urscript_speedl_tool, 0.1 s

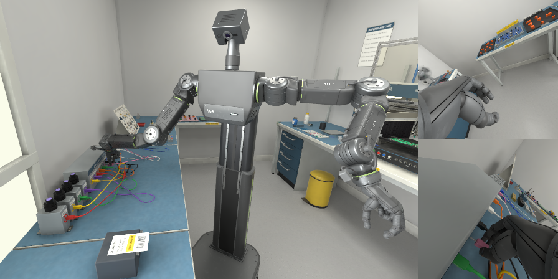R -577 536 1120, -7 100 -1, -17 0 98, 7, tips 13 29 104, 20 48 106, 5 48 105, -9 36 47, -18 35 43. L 450 362 424, -6 100 -6, -70 0 71, 26, tips 13 -20 104, 20 -59 106, 5 -59 105, -8 -34 56, -18 -33 50. Base. Camera 1394, 1 31 95, 100 -4 0

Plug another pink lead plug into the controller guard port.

speedl(in_tool([0.024, 0.003, -0.002, 0.00, 0.00, 0.00]), a=5) # right
rq_move(255) # right
set_thumb([0.000, 0.000, 0.000]) # right
set_index([0.000, 0.000, 0.000]) # right
set_middle([0.000, 0.000, 0.000]) # right
set_ring([0.000, 0.000, 0.000]) # right
set_little([0.000, 0.000, 0.000]) # right
speedl(in_tool([0.000, 0.000, 0.000, 0.00, 0.00, 0.00]), a=5) # left
rq_move(174) # left
set_thumb([0.000, 0.000, 0.000]) # left
set_index([0.000, 0.000, 0.000]) # left
set_middle([0.000, 0.000, 0.000]) # left
set_ring([0.000, 0.000, 0.000]) # left
set_little([0.000, 0.000, 0.000]) # left
set_base([0.000, 0.000, 0.00])
